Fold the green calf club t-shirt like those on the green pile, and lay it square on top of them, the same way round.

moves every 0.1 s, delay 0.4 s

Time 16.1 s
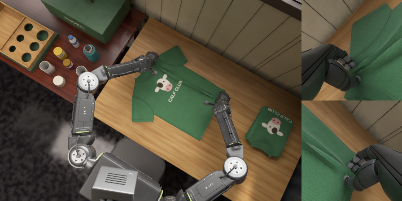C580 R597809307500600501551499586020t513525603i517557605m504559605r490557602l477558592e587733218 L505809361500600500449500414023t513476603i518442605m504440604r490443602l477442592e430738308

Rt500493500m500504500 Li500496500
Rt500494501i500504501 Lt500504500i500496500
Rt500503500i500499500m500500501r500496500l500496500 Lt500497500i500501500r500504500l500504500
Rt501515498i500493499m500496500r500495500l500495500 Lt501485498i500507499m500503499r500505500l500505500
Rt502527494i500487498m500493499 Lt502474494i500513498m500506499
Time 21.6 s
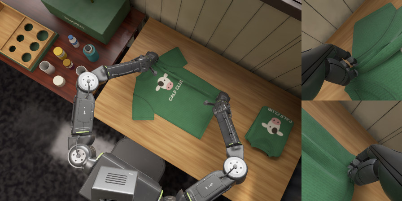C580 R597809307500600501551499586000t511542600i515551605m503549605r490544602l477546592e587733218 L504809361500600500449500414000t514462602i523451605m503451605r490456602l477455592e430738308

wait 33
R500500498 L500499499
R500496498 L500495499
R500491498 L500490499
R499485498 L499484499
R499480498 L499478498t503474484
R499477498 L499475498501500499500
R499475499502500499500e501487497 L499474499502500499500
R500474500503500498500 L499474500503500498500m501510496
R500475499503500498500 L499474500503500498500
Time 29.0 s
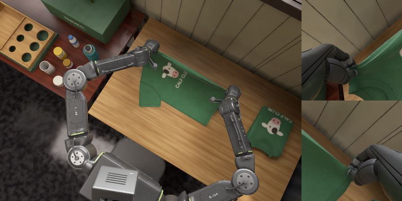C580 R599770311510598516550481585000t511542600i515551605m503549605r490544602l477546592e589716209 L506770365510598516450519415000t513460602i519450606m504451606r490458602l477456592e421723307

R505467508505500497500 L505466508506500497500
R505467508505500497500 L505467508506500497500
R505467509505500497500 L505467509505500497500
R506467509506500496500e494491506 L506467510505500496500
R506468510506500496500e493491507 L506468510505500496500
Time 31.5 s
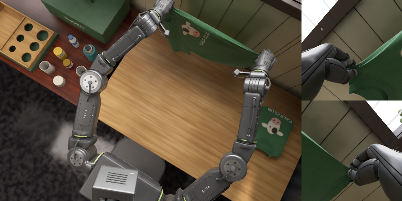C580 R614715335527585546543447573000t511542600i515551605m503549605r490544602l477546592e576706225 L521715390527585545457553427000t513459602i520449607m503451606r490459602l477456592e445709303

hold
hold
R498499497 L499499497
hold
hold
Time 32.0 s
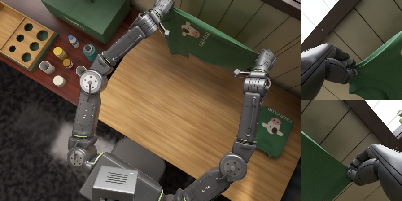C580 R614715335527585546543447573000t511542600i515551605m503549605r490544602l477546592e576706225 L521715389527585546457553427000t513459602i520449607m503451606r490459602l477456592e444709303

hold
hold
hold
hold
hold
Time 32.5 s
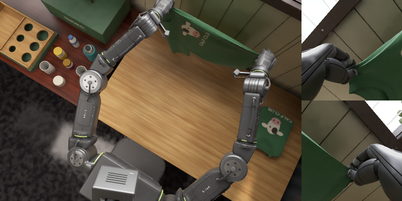C580 R613715334527585546543447573000t511542600i515551605m503549605r490544602l477546592e576706225 L521715389527585546457553427000t513459602i520449607m503451606r490459602l477456592e444709303

hold
hold
hold
hold
hold
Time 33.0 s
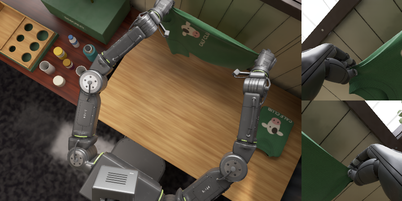C580 R613715335527585546543447573000t511542600i515551605m503549605r490544602l477546592e576706225 L521715389527585546457553427000t513459602i520449607m503451606r490459602l477456592e444709303

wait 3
R499504498 L499504498
R499509497 L498509498
R499516497499500501500e502504499 L498516497499500500500
R498521496 L497521496
R496521493499500501500 L496521493499500501500
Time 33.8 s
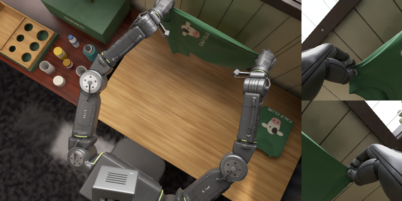C580 R613716335527585546543447573000t511542600i515551605m503549605r490544602l477546592e576706225 L521716389527585546457553427000t513459602i520449607m503451606r490459602l477456592e444709303

R493519488499500501500 L493519489499500501500
R488515481499500501500 L488514481498500501500e476499502
R484511474499500501500 L484511474
R482510470498500501500 L482509470
R481510468e514495471 L481510469498500501500
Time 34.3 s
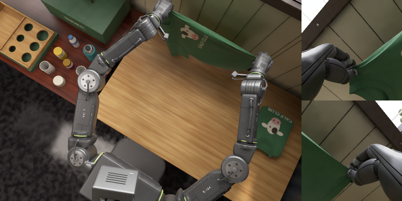C580 R613723334526585545543448574000t511542600i515551605m503549605r490544602l477546592e579707221 L520723388526585545457552426000t513459602i520449607m503451606r490459602l477456592e439712305

R482511469e512496473 L481511470
R483513471 L482513471
R484514472498500501500 L483514472
R484514473 L484515473498500501500
R484515474498500502500 L485516475
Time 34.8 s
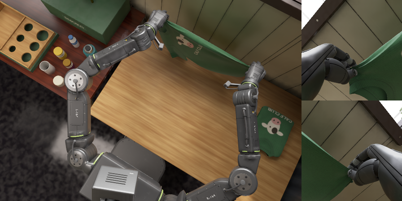C580 R607728323526586543544449574000t511542600i515551605m503549605r490544602l477546592e585705209 L514728378526586544456551426000t513459602i520449607m503451606r490459602l477456592e425711305

R485517475 L485517476498500501500
R486518477 L485518476498500501500e481504497
R486520477498500501500 L486519477
R486521478e505504486 L486521478498501501500
R487522478498500501500 L487522479
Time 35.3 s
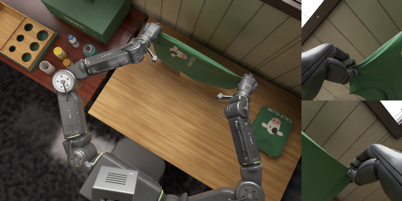C580 R600735311525587542545451575000t511542600i515551605m503549605r490544602l477546592e590707200 L507735366525587542456549425000t513459602i520449607m503451606r490459602l477456592e414714304

R489521481 L488522481498500501500
R490520483498500501500 L490521483498500501500
R492517487 L492517487
R494513490 L494512490499500501500
L496507494
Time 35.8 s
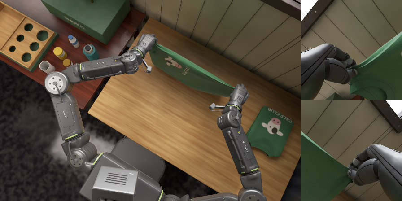C580 R595743303524588541545453576000t511542600i515551605m503549605r490544602l477546592e593709193 L502743358524588541455547424000t513459602i520449607m503451606r490459602l477456592e407717302

R498503496
L499501498
hold
hold
hold
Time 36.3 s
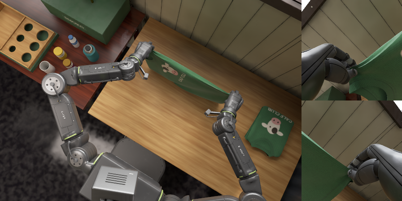C580 R592749299524589539545454577000t511542600i515551605m503549605r490544602l477546592e594712191 L500749354523589539455546423000t513459602i520449607m503451606r490459602l477456592e404719302

hold
R500499500
L500499500
hold
hold
hold
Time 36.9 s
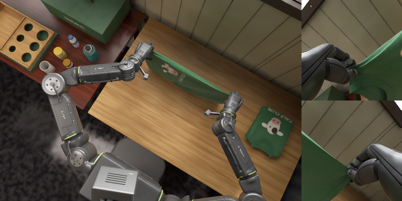C580 R592749299523589539545454577000t511542600i515551605m503549605r490544602l477546592e594712191 L499749354523589539455545423000t513459602i520449607m503451606r490459602l477456592e404719302

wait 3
R500500499
Re500498502 L499500499e501497501
Re501496502 Le501494501
Re501493503 Le501492501
Re502491503 Le501490502
Re502489504 Le502489502
Re502488504 Le502487503
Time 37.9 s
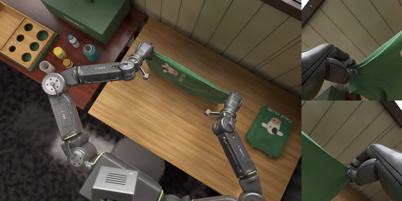C580 R593749299523589539545455577000t511542600i515551605m503549605r490544602l477546592e594711191 L500749354523589539455545423000t513459602i520449607m503451606r490459602l477456592e404718302

Re502487504 Le502487503
Re502487505 Le502486503
Re502486505 Le503485503
Re502487505 Le503486503
Re501488505 Le503487502
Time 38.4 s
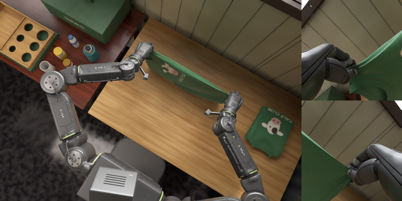C580 R593749299523589539545454577000t511542600i515551605m503549605r490544602l477546592e595707192 L500749354523589539455545423000t513459602i520449607m503451606r490459602l477456592e404713303

Re501489504 Le503489502
Re501491504 Le503491502
R499498499 L499498499
hold
hold
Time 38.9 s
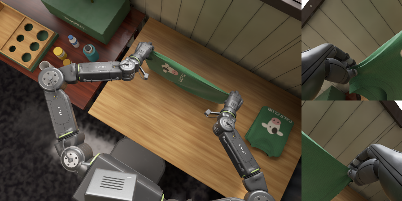C580 R593749299523589539545454577000t511542600i515551605m503549605r490544602l477546592e595701194 L500749354523589539455545423000t513459602i520449607m503451606r490459602l477456592e405708304

hold
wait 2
R498499495 L498499495
R496499491 L495499491
R492500485499500501500 L491500486499500501500
R488501481 L488501481
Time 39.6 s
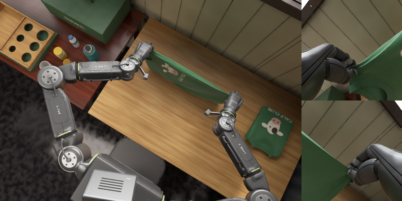C580 R592749299523589539545454577000t511542600i515551605m503549605r490544602l477546592e596700194 L499749354523589539455545423000t513459602i520449607m503451606r490459602l477456592e405706304

R486503477498499501500 L486503477498500501500
R485505474498500501500e502500486 L485505474498500501500e487500495
R484507474498500501500 L484507474498500501500e485500494
R484509474498500501500 L484509475498500501500
R485513475498500502500 L485513475498500501500
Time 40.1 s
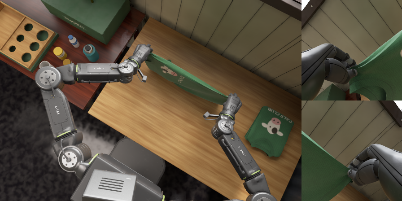C580 R590750294523589538546455577000t511542600i515551605m503549605r490544602l477546592e596701190 L497750349522590538454544423000t513459602i520449607m503451606r490459602l477456592e401707302

R485517476 L486516476498500501500
R486520477498500501500 L486520477498500502500
R486522478498500501500 L486522478
R487523478498500501500 L487523478498500501500
R487523479498500501500e501509495 L487523479498500501500
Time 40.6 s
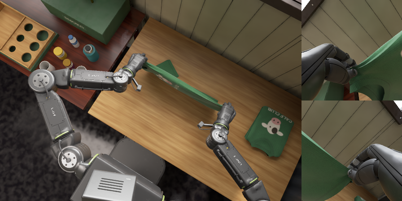C580 R584754284521591536546458578000t511542600i515551605m503549605r490544602l477546592e597702184 L491754339521591536454542422000t513459602i520449607m503451606r490459602l477456592e395708300

R488523479498500501500e501508495 L487523479
R488523479498500501500e501509495 L487523480498500501500
R488524480498500502500e501512495 L488523480498500501500
R488524480e501515495 L488524480498500501500
R488524481498500501500e500518494 L488525481498500501500e498507498
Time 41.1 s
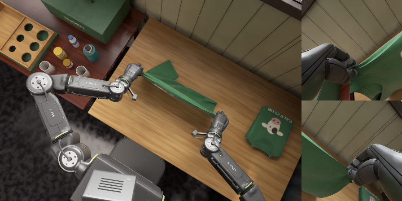C580 R578763275520592534547460579000t511542600i515551605m503549605r490544602l477546592e598707181 L485763330520592534453539421000t513459602i520449607m503451606r490459602l477456592e392713298

R488525481498500501500e500517494 L488525481498500501500e497508498
R489525481 L489525481
R489525481498500501500 L489525481498500501500
R489525481 L489525481
R489525481498500501500e498519495 L488525482498500502500
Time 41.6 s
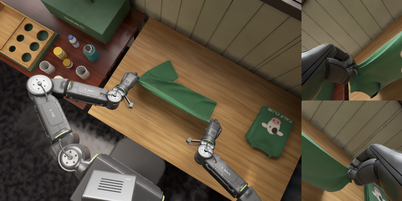C580 R573774266519593531547464580000t511542600i515551605m503549605r490544602l477546592e598713179 L480774321519593531453537420000t513459602i520449607m503451606r490459602l477456592e390716296

R489525481 L488525482
R489525482499500501500 L489525482
R489526482499500501500 L489526482499500501500
R489526482e497518495 L489526482498500501500
R489526482498500501500e496520494 L489526482
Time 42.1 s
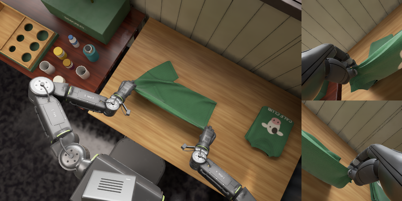C580 R569784259518594529548466581000t511542600i515551605m503549605r490544602l477546592e598720177 L476784314517594529453534419000t513459602i520449607m503451606r490459602l477456592e389721295

R489525482e496520492 L489525482
R489525481499500501500e495519492 L488525481499500501500e498516495
R489524481e495518493 L488524481
R489522482e495517493 L489522482
R489519483e495516492 L490520483e496515493
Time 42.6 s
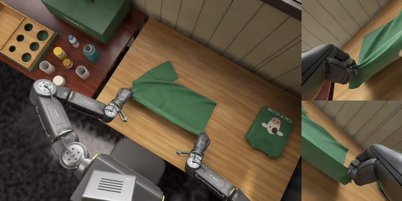C580 R565795252517595528548468581000t511542600i515551605m503549605r490544602l477546592e597728175 L472795307516595528452532418000t513459602i520449607m503451606r490459602l477456592e389726294

R492515486e496513493 L492515486e496512493
R494511489 L493511489
L496506494
R498503496
hold
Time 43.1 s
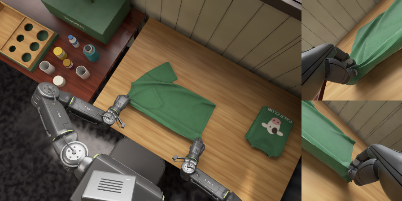C580 R561805245516595527548468582000t511542600i515551605m503549605r490544602l477546592e594735172 L468804300516595527452531418000t513459602i520449607m503451606r490459602l477456592e388733292

hold
hold
hold
R499500498499500501500 L498499498499501500500
R498499497498500501500t504515492i502484494m500493497r500502500l500502500 L498499496498500501500t503482489i497518492m500509495r500498500l500499500
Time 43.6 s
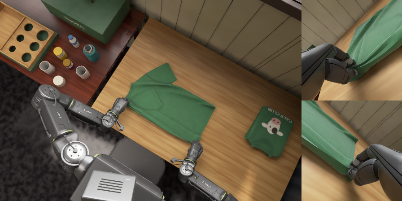C580 R560807243516595527548469582000t511542600i515551605m503549605r490544602l477546592e594736171 L467807298516595527452531418000t513459602i520449607m503451606r490459602l477456592e387734291

R497499496498500501500t502498501i502494498m500498499r500505500l500505500 L497499495498500501500t501499499i498507497m500502498r499493500l500495500
R497498495498500501500t501487504i502499500m500501500r500507500l500505500 L497499495498500501500t500509502i498503498m500501499r500493500
R497499495498500501500t500481504i500504500m500506500r500508500l499509500 L497499495498500501500t500517503i499496499m501495500r500488500l500490500
R497498495498500501500t500485503i500502500m500503500r500503500l500504500 L497499495498500501500t500512503i499499500m501498500r500496500l500495500
R497498495498500501500t500489501i500506500m500506500r500506500l500507500 L497498495498500501500t500513501i499494500m500494500r500493500l500491500
R497498495498500502500t500498500i500502500m500501500r500502500l501502500 L497498495498500502500t500503500i500498500m500498500r500498500l500496500
R497499495498500502500t500495500i500507500m500506500r500507500l500507500 L497498495498500502500t500505500i500493500m500493500r500493500l500492500
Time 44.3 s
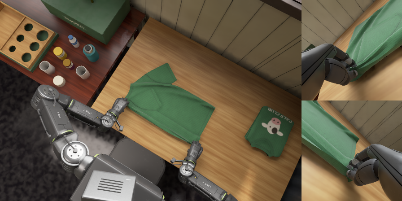C580 R559807242515596525549471582003t513535603i518550605m503550605r490550602l477551592e594736170 L466807296515596525451529417003t513466603i518450605m503451605r490452602l477452592e386734291

R497499495498500501500t500499500i500502500m500502500r500503500l500502500 L497498495498500502500t500499500i500498500m500498500r500498500l500498500
R497498494498500501500t500494500i500507500m500507500r500507500l500507500 L496498495498500501500t500505500i500494500m500494500r500493500l500494500
R497498494498500501500t500499500i500501500m500502500r500502500l500502500 L496498495498500501500t500501500i500499500m500499500r500498500l500499500
R496498494498500501500t500494500i500506500m500506500r500506500l500507500 L496498494498500501500t500507500i500494500m500494500r500494500l500494500
R496498495498500501500t500498500i500501500m500501500r500501500l500501500 L497498494498500501500t500501500i500499500m500499500r500499500l500499500
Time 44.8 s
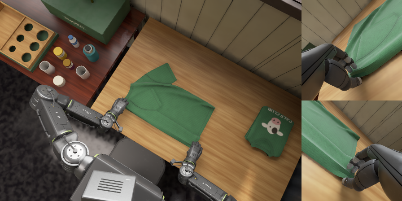C580 R558806240513597522549475583024t512521605i518558605m503557605r490557602l477559592e594735169 L465806295512597522451525417023t513479605i518443606m504443605r490443602l477441592e386733290

R497498495497500501500t500493500i500507500m500506500r500506500l500506500 L497498495498500501500t500506500i500494500m500494500r500494500l500494500
R498498496498500502500t500498500i500501500m500501500r500501500l500501500 L498498496498500501500t500501500i500499500m500499500r500499500l500499500
R498497496498500502500t500493500i500506500m500506500r500506500l500505500 L498497496498500501500t500506500i500494500m500494500r500494500l500494500
R498497497498500502500t500498500i500501500m500502500r500502500l500501500 L498497496498500502500t500501500i500499500m500499500r500499500l500499500
R498496497498500501500t500494500i500506500m500506500r500506500l501504500 L498496497498500502500t500506500i500494500m500494500r500494500l500494500
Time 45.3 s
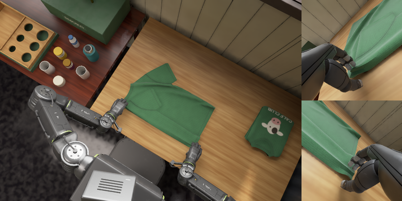C580 R556806238511598519550478584034t512516605i518563605m503563605r490563602l477565592e594734168 L463806292511598519451522416032t512483605i517438606m503438605r489438602l477436592e384732290

R498495497498500501500t501499500i500502500m500502500r500502500l500502500 L498495497498500501500t500501500i500499500m500499500r500499500l500499500
R499494497498500501500t501496500i500504500m500504500r500504500l500505500 L498494498498500501500t500506500i500494500m500494500r500494500l501497500
R499493497498500501500l500503500 L499494498498500501500t500502500i500498500m500498500r500499500l500499500
R499493498498500501500t500497500i500503500m500503500r500503500l500503499 L499493498498500501500t500505500i500496500m500496500r500496500l500495499
R499493499498500501500 L499493498498500501500
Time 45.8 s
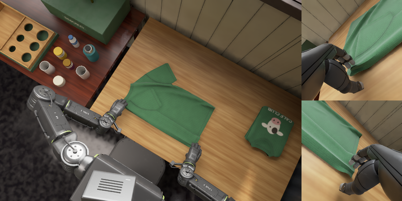C580 R556805236509598516550482585047t512509605i518569606m503569605r490570602l477571592e594733168 L463804291509598516450518415044t512489605i518432606m503432606r489431602l476429592e384731289

R499495499 L499494499
Rt500499500 Ll500499500
Ll500501501
Ll500501500
hold
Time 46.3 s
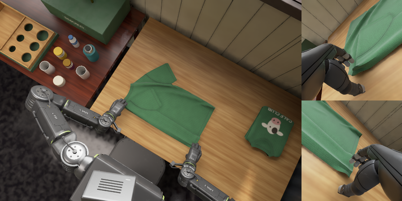C580 R555802236508599513550485585054t513506605i518573606m503573605r490573602l477573592e595731167 L462802290507599513450515415054t512494605i518427606m503427606r489427602l477425591e382729289

L500500499
R501497501t500502500i500499500m500499500r500499500l500502499 L501498500499500500500m500501500
R502493504499500501500t500507500i500497500m500498500 L504494503t501493500i500503500m500502500
R505488508t500501500i499500500m500499500r500498500l500501499 L508488508499500501500t500498500i500502500r500502500l500499499
R507482513498500501500t500508500i500496500m500497500l499501499 L513481513499500501500t501491499i500505499m500503499
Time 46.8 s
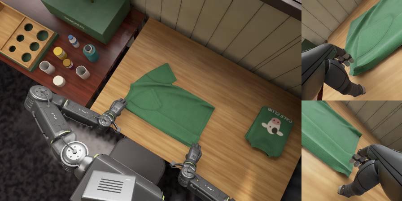C580 R555802236507599512550486585055t513506605i518573606m503573605r490573602l477573592e595731167 L462801290507599512450514415055t512494605i518427606m503427606r489427602l477428592e382729289

R511477518498500501500t500500499i500498500r500498500l499502499 L518477518498500502500t500501500i500501500m500502500l499498499
R513475522498500501500t500505500i500497500r500498500l499500499 L522474522497500502500t500495500i500503500m500503500r500503500l499499499e513487513
R514477524498500502500t500512498i500493499m500496499r500497500l499500499 L525477525t500501500i500501500r500503500l499500499e519487516
R514482526498500502500t500499500i500499500m500498500l499500499e504487515 L528481527498500501500r500503500l499500499
R515487527498500502500t500497500i500499500r500498500l499501498 L529487528498500501500t500501500i500501500m500501500r500502500l499499499
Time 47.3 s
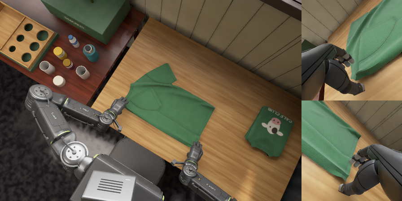C580 R558797240506599510551488585045t513512605i518569606m503570605r490571602l478570593e596728167 L466796294506599510450512414045t513488605i518431605m503430605r489428602l478430593e384727291

R515490527498500501500i500502500 L530490529498500501500l499498498
R515492527498500501500i500499500m500499500r500498500l499501499 L531492530498500501500t500498500i500501500r500502500
R515493527498500501500l500500499 L532493530498500501500t500492499i500504500m500502500l500499498
R515494528498500501500t500503500r500498500 L533494531498500501500t500497500i500501500m500501500l500498499
R515495528t500501500m500499500 L534494531t500501500m500501500l500501500
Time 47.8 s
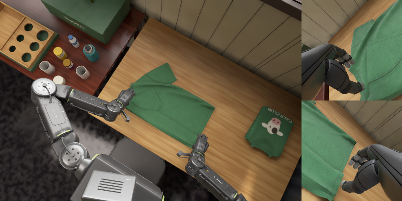C580 R564790250504600507551492586041t513513604i518567605m503568605r490568602l477568592e597724172 L477790306504600506450508414043t513489605i517433605m503433605r489432602l477432594e393723297

R515495528498500501500t500503500i500499500l500499500 L534495532499500501500t500502500i501500500m500501500r500501500l500502500e535494513
R515496528t499500500m500498500 L534495532499500501500i500501500
R515496529499500501500t500502500i500499500m500499500r500499500l500499500e500494522 L534496533499500501500t500497500r500502500l500502500
R516497529499500501500t500499500m500499500l500499500 L534496532498500501500t500499500m500501500
R516497529498500501500t500502500i500498500r500498500l500499500 L533497532t500498500i500501500
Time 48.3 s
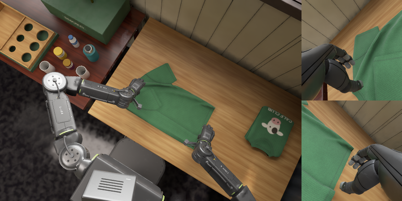C580 R570788262502600503551496586039t513514604i517565605m503566605r490566602l477568592e598722180 L491788319502600503449504414039t513486605i518435605m503434605r489434602l477432592e405722303

R515498529t501507499i500496499m500498499 L533498531499500500500t500501500m500501500
R515500530t500502500i500499500m500499500 L532500531m500501500
R516502530500500500500t500498500 L531503531500500500500
R516506530 L531507531e538503500
R516510531 L530511530
